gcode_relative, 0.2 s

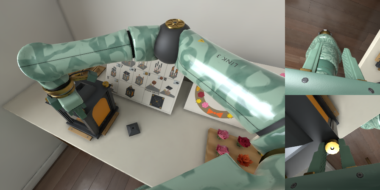R 436 98 204, 1 0 -100, -92 -38 -1, 25. L 300 370 198, 0 -1 -100, 77 -63 0, 40. Base. Head -20 51. Camera 149 -26 579, 59 -22 -78, -35 -94 0

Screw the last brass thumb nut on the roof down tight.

T1 G91 G1 X0.0 Y0.0 Z0.0 A0.0 B0.0 C-21.5 S12.5
